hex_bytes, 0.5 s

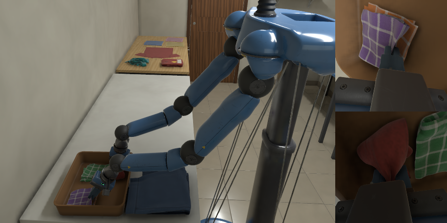R -239 923 1149, -17 99 0, -99 -17 2, 18. L -322 913 955, -58 82 1, 82 58 -1, 3. Base. Camera 950, 1 45 89, 100 -2 0

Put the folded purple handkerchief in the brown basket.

80881C80A7E87F780A9AF7FD7C37FF800800800D01800800800
